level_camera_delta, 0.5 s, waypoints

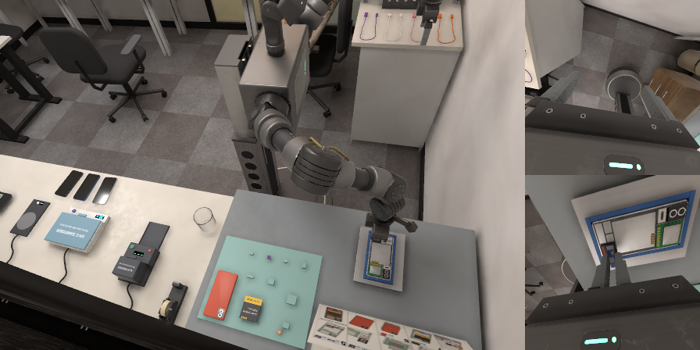R 233 1065 469, -1 100 0, -27 0 -96, 11. L 518 826 1195, 0 100 0, -25 0 -97, 110. Base. Camera 1128, -11 81 57, 99 14 0

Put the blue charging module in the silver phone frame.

R541518502500501499497 L500500500500500500500 B500500500
